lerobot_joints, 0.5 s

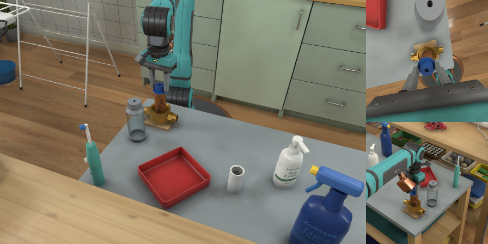R joints -30 -19 116 0 82 -166, 409 202 158, -1 0 -100, 27 -96 0, 40. Camera 1043 818 713, -61 -49 -63, -64 77 2
{"j1.pos": -30.1, "j2.pos": -18.6, "j3.pos": 116.5, "j4.pos": 0.2, "j5.pos": 82.3, "j6.pos": -165.6, "grip.pos": 37}

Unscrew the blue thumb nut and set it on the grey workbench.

{"j1.pos": -30.0, "j2.pos": -18.7, "j3.pos": 116.5, "j4.pos": 0.3, "j5.pos": 82.3, "j6.pos": -119.6, "grip.pos": 37}
